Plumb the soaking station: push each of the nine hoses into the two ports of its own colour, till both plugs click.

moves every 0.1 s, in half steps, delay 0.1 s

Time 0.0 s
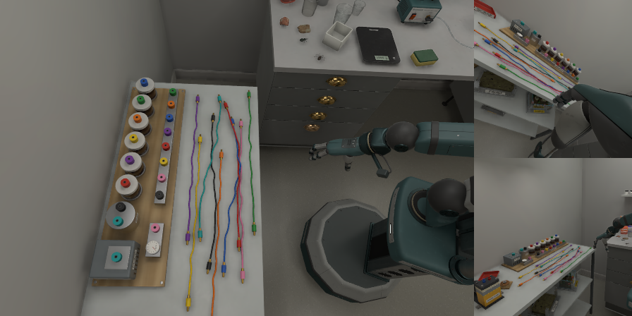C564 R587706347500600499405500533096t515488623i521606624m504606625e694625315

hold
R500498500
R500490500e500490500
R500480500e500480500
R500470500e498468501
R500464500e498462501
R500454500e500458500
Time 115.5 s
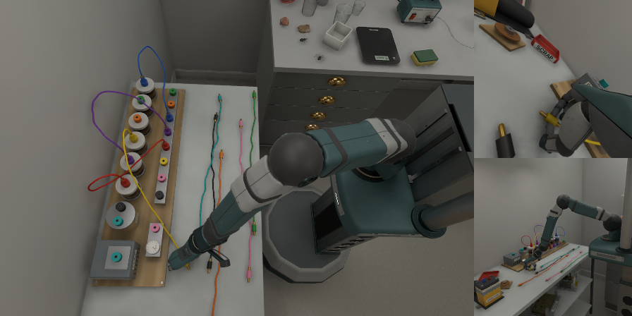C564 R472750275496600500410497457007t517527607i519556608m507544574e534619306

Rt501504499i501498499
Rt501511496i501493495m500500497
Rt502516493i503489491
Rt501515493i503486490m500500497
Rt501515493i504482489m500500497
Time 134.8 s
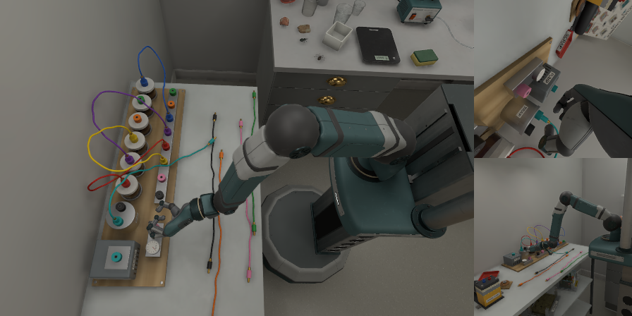C564 R453717305412527538461504408016t517525606i517569607m506544573e533613318

R616478563487512490500
R591472588476524481500
R565472607467534474500
R540474618462542472500
R525478622463546474500
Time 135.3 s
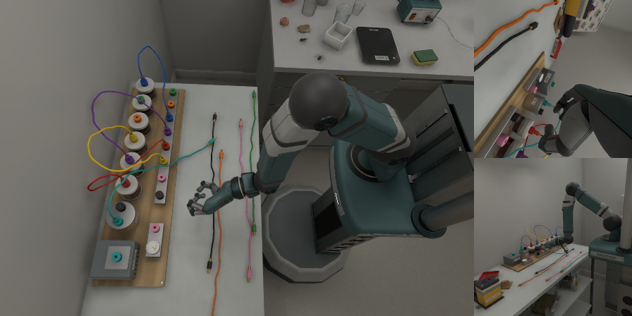C564 R480712323422545544448495414016t517526606i517569607m506544574e542598326

R510486620463548476500
R502492619463550478500
R494496622461550480500
R490498620462552482500
R486500619462552484500
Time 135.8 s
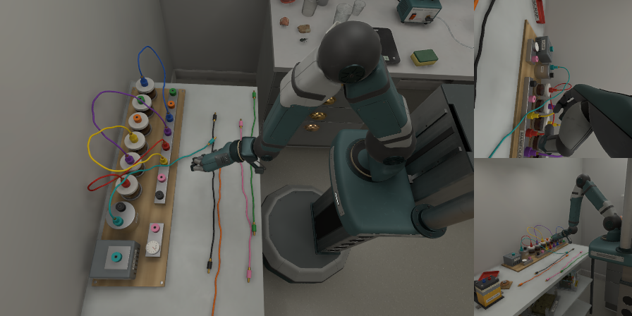C564 R484710352455574550417485447016t517526606i517569607m506544574e553587342

R484504619464552486500
R482506619464552488500
R480510617465552490500
R480518617465552490500
R479528613465552492500
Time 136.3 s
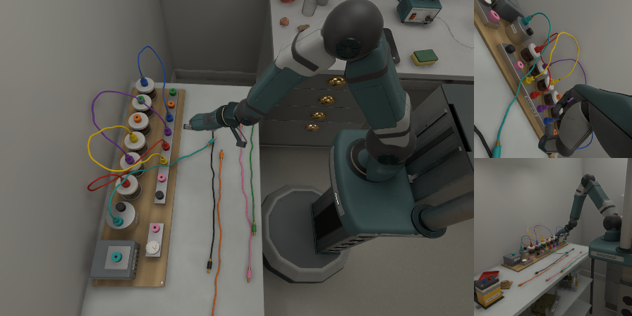C564 R481712381485593535401486495016t517526606i517569607m506544574e555587355

R482540599467548494500
R485550580471540493500
R492550549481526496500
R495544523492512499500
R499526506
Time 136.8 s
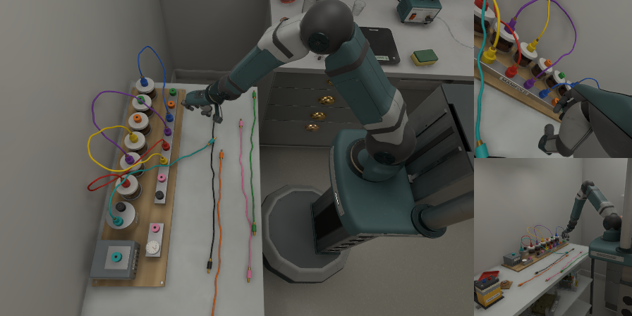C564 R477723402500599511406497534016t517526606i517569607m506544574e549598367

R500510502
hold
hold
hold
hold
R516500480498500502500
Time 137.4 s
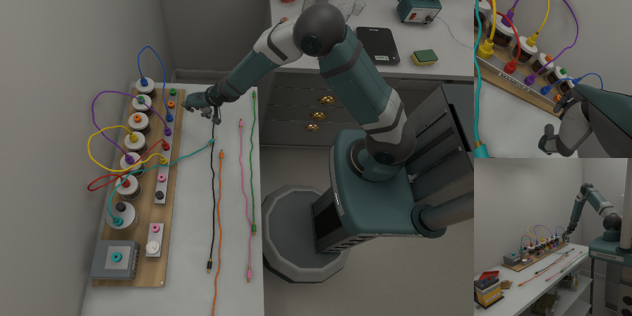C564 R477726402500599510407497536016t517526606i517569607m506544574e547600368

R533504458496502502500
R551514435494500503500
R556528427494500503500
R545556440492502503500
R527580460492506503500
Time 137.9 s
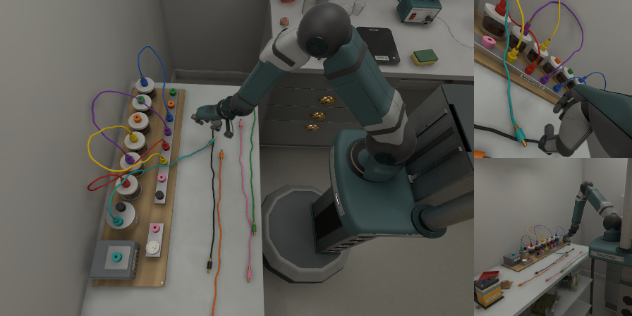C564 R488730389498600506407496536016t517526606i517569607m506544574e548597365

R512582482492506501500
R503564496494506501500
R502544498
R500532500
R500518500
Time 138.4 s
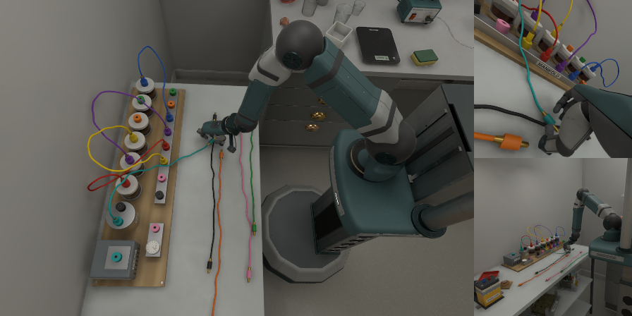C564 R490747385497600502409496541016t517526606i517569607m506544574e539609367

hold
hold
hold
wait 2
R500502500t500505500i500495500
R500504500
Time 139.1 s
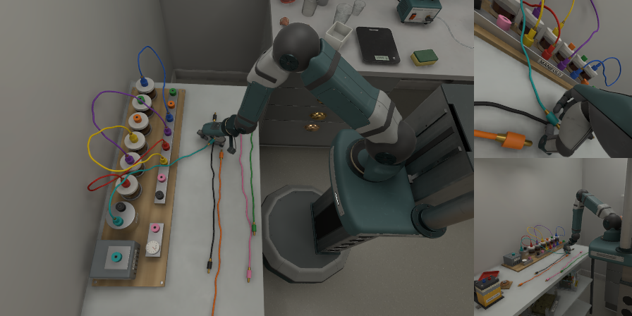C564 R490749385497600502409496541016t517526606i517569607m506544574e538611368

hold
Ri500495500
R500500500
Rt500497500i501495500
Rt500496500i501495500
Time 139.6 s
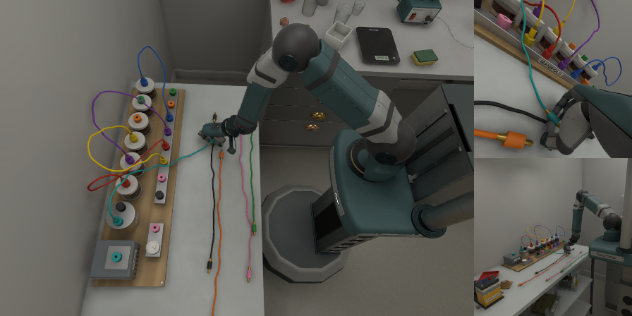C564 R490749385497600502409496541007t517531606i518562608m506544574e538612368

Ri501495500
Ri500495500
Ri500495500
Rt500503500i500498499
Rt501510497i502494495m500500497
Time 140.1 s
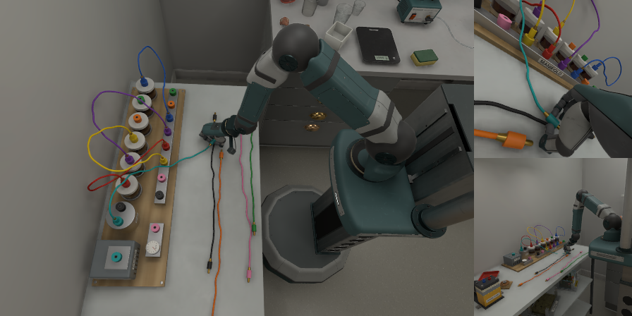C564 R490749385497600502409496541008t517527606i519556608m506544574e538612368

Rt502516493i503487491
Rt502517492i503485491m500500497
Rm500500497
R498496498t501515493i503484491m500500497
R495478491500498500500t502515492i504483489m500500497
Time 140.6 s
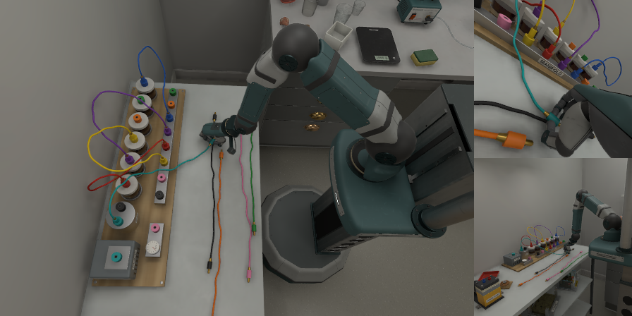C564 R490749385497600502409496541002t518533606i519556608m506544571e538612368

R489456479500496502500i504482489m500500497
R484430464498496504500
R476412449497496508500m500500497
R468402433492498515500
R460400420488500520500m500500497
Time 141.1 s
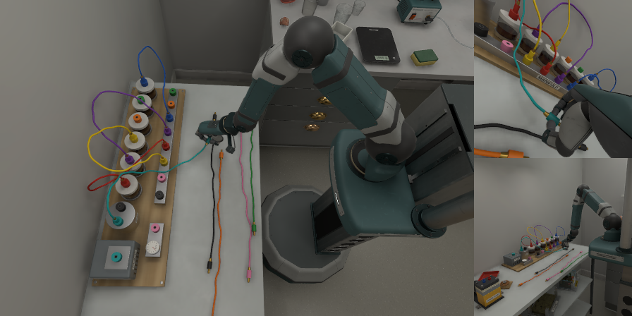C564 R486736379493600501408494538002t517534606i518556609m506544566e543601361

R455402411485500524500
R452408405483500526500
R452416399479500527500m500501499
R449422395477498525500
R447426392475498525500
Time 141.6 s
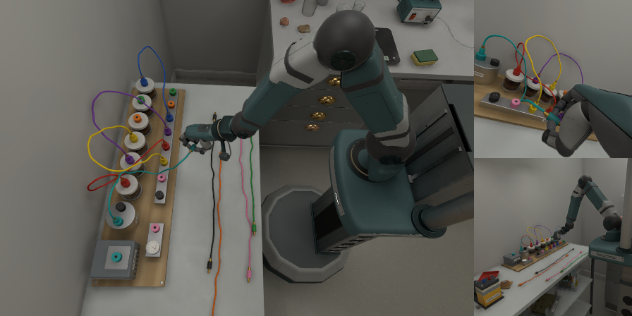C564 R474711356473595488411479540002t517534606i518557609m506544563e553588347

R444428390475496523500
R444432388473496523500
R446436386470494522500
R446436386470494522500
R444436386468494520500
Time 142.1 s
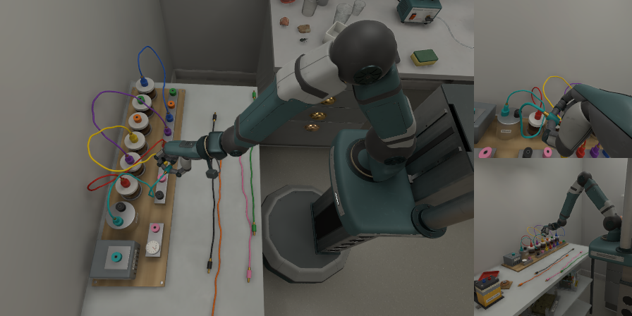C564 R460692327455582466415471543002t517534606i518557609m506545563e556585337

R444438386466494520500
R442444384466494518500
R440454384466492516500
R436464383466492516500
R432490385463492514500
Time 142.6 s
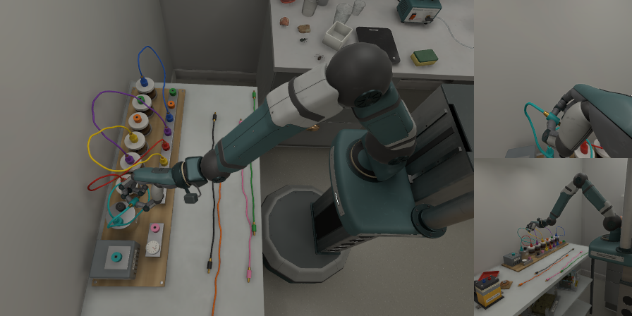C564 R444676297446561442417471547002t517534606i518557609m506545563e553588327

R429522394463494512500
R436570421465496512500
R446608450467500512500
R459630477475502507500
R469632490482502504500
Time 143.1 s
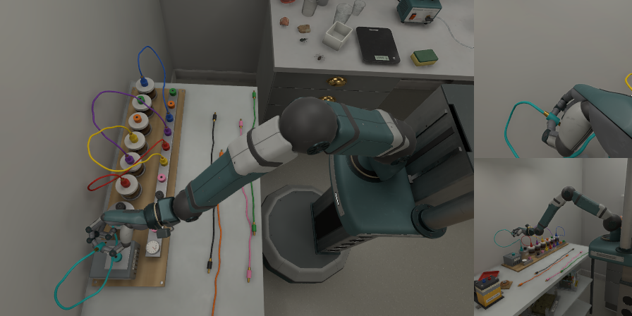C564 R427685273444534425417477552002t517534606i518557609m506545563e536610316

R478618499
R484602502
R491576505
R497554504
R498528504
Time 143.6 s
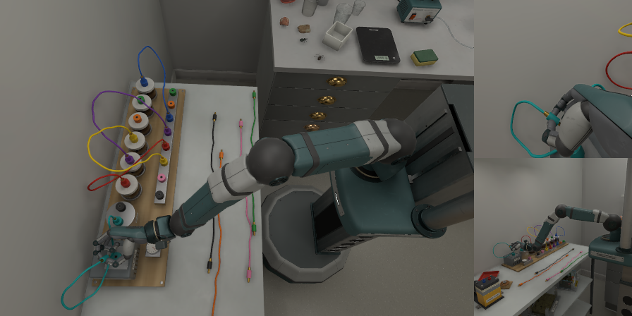C564 R422712270443526422418480554002t517534606i518557609m506545563e526637312

hold
hold
hold
hold
R502502500498500500500
R506506497493500495500
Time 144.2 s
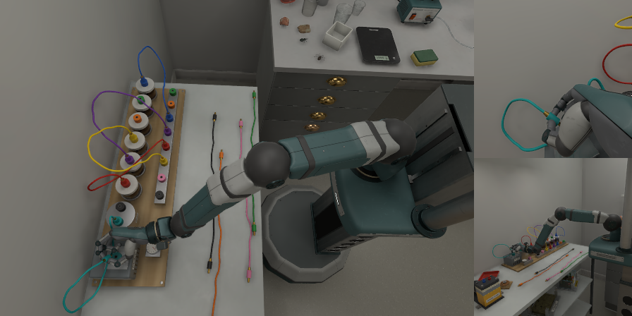C564 R421716271442527423418480554002t517534606i518557609m506545563e525640313

R510512497491500489500
R508514497493500493500
R504516500496500497500
R502512504
R505506507
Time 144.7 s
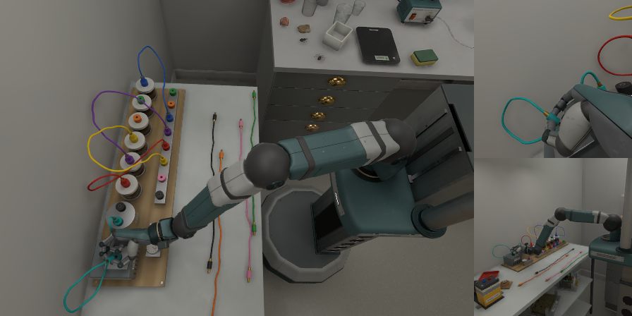C564 R423719271444525421418487555002t518534606i518557609m506545563e525641312

R507502509500502500500
R507502511
R507504511
R509506511
Rt500515492i504481488
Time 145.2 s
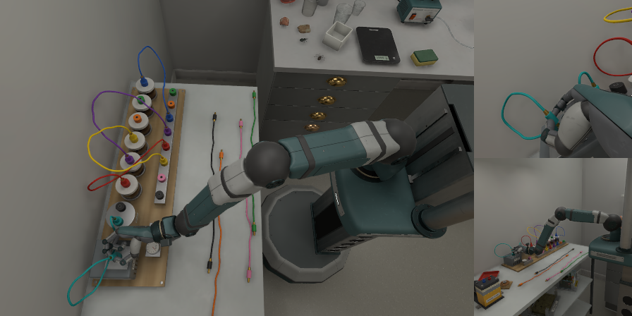C564 R424719273443525422418487556002t519534606i518556609m506545563e525640313

hold
R502502504
hold
Rt500516491i504480486
hold
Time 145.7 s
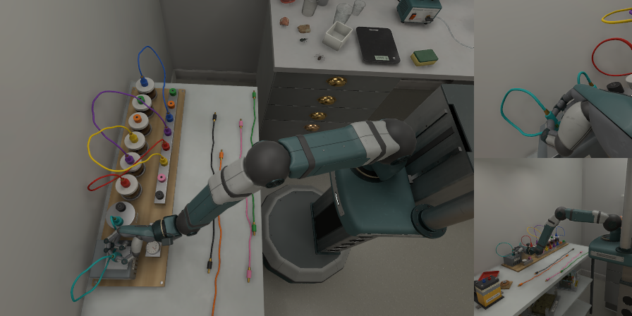C564 R425720273443526422418487556002t519534606i518556610m506545563e525640313

R502508502492500499500
R504516502482502498500
R504522502484502498500
R504524500
R506526499
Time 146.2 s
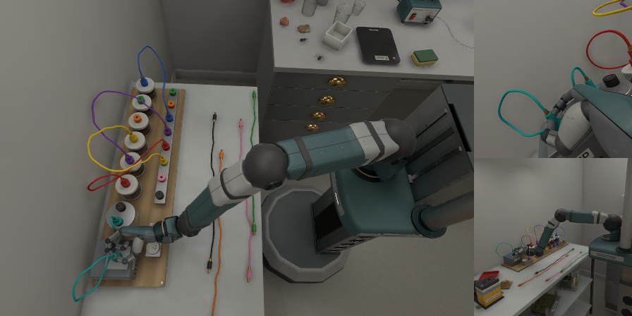C564 R425721273442518421419492557002t519534606i519556610m506545563e525643313

R506532499500500498500
R506530499
hold
R506522497
hold
Rt499515492i504481487
R504512500t499511496i503484490m500500502
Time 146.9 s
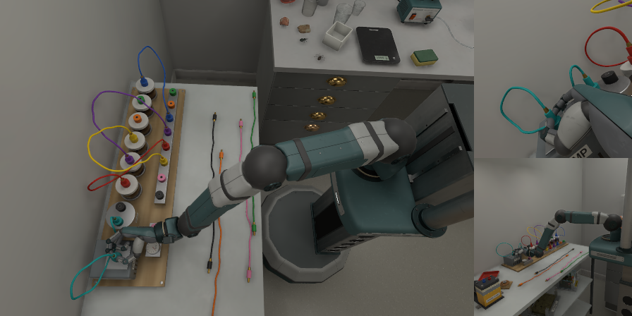C564 R425723273442518420418492557001t521535605i519557610m506545563e524645313

R500500500t497501500i500498495m500499506
R500498500t496493502i499509498m500497508
R500498502t496490501i499511497m500499507
R509498509t497490501i499510498m500500505
R520496518500502500500t498493501m500501505
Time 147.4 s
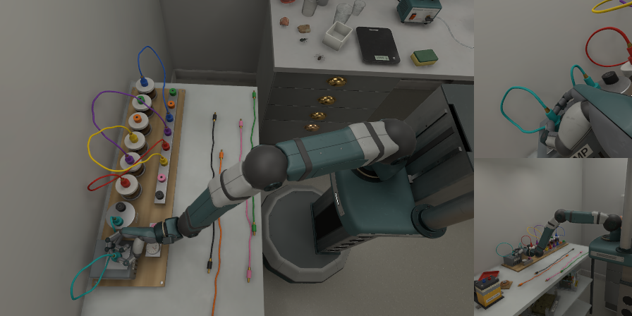C564 R425723273442519420418493557009t518530606i518565608m506542569e525644313

R539494526t500498500i500503500m500501506
R558490531t501501500
R583492534498502500500i500500501m500501502
R603494538m500500499
R616494541i500499501m500500498
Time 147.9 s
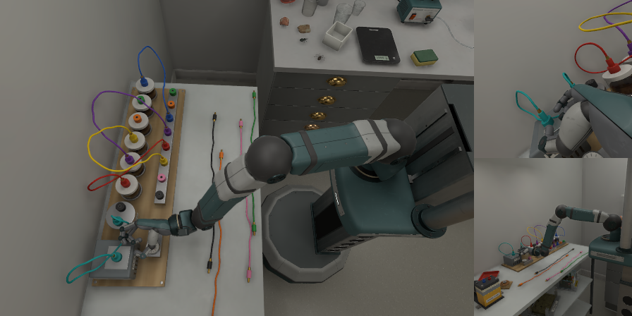C564 R437721280441519421419493559017t517525607i517570607m506544577e526635314

R622492540500500500500i500499500
R623490536507500495500i500499500m500500499
R620488530515498490500i500499500
R607500515528494481500
R591516499537488471500
